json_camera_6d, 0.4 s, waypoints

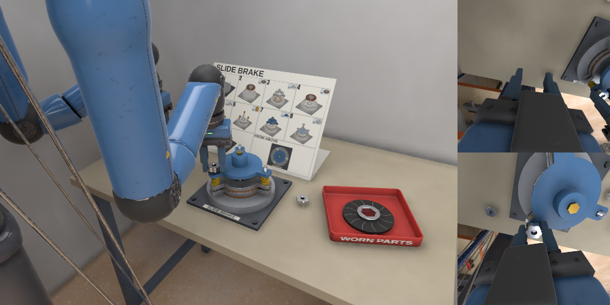R -38 34 844, 5 85 52, 100 0 -9, 32. L -203 -55 945, 5 85 52, 88 20 -42, 45. Base. Camera 586, -4 -85 -52
{"right": {"position": [-0.038, 0.034, 0.844], "rotation": [0.076, -0.522, 0.850, 0.996, -0.001, -0.090], "gripper": 0.032}, "left": {"position": [-0.203, -0.055, 0.945], "rotation": [0.466, -0.477, 0.746, 0.884, 0.205, -0.421], "gripper": 0.045}, "base": [0.000, 0.000, 0.000]}

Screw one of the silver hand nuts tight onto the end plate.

{"right": {"position": [-0.038, 0.035, 0.844], "rotation": [0.826, -0.325, 0.461, 0.562, 0.405, -0.721], "gripper": 0.000}, "left": {"position": [-0.202, -0.055, 0.945], "rotation": [0.466, -0.477, 0.745, 0.884, 0.204, -0.421], "gripper": 0.045}, "base": [0.000, 0.000, 0.000]}
